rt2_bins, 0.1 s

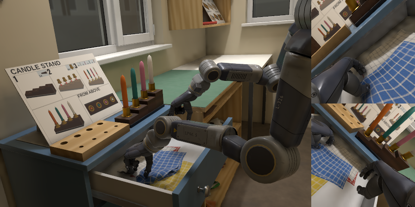R 524 -99 743, 0 0 -100, 99 14 0, 26, tips 15 26 124, 24 67 125, 6 68 125, -10 40 66, -21 39 59. L 587 138 644, 12 -1 -99, -99 6 -12, 34, tips 15 -22 124, 24 -71 125, 6 -71 125, -10 -40 66, -21 -39 60. Base. Camera 137 786 1121, 47 -83 -29, -88 -47 -8

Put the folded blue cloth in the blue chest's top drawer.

0 128 128 128 128 128 128 185 128 128 128 128 128 128 128 128 128 128 128 128 128 128 128 127 128 128 128 131 128 192 128 128 128 128 129 128 128 128 128 128 128 128 128 128 128 128 128 128
